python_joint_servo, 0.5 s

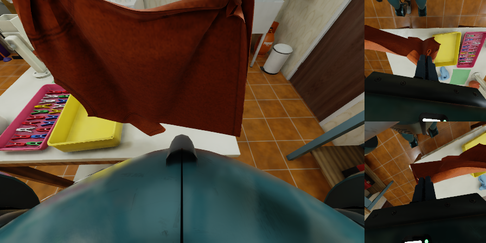R joints 145 23 -88 97 -35 103 -86, 264 -45 1334, -1 1 -100, 20 98 1, 4. L joints 149 41 -99 98 -39 113 -129, 309 182 1346, -1 -1 -100, 22 98 -1, 3. Torso joints 438. Base. Head 0 55. Camera 101 0 1355, 57 0 -82, 0 -100 0
right.servo_j([2.528, 0.400, -1.532, 1.698, -0.607, 1.802, -1.495])
right.gripper.move(0.004)
left.servo_j([2.603, 0.724, -1.725, 1.704, -0.688, 1.969, -2.250])
left.gripper.move(0.003)
torso.move(0.438)
base.move(0.000, 0.000, 0.000)
head.move(-0.002, 0.960)

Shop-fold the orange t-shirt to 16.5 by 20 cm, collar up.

right.servo_j([2.519, 0.406, -1.536, 1.713, -0.616, 1.791, -1.494])
right.gripper.move(0.006)
left.servo_j([2.590, 0.735, -1.752, 1.749, -0.706, 1.920, -2.255])
left.gripper.move(0.001)
head.move(-0.003, 0.959)
